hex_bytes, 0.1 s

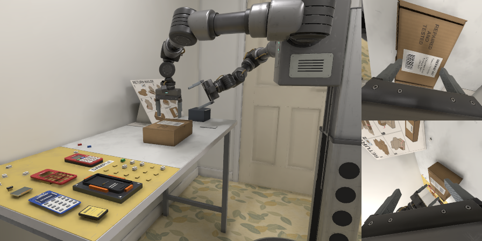R 79 134 1294, -88 39 -27, 44 88 -17, 110. L -55 193 1104, 2 100 9, -93 -1 37, 95. Base. Camera 308, 0 20 98, 100 0 0

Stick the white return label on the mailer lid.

8008008008008008000009117D57897DB7A680219A800800800
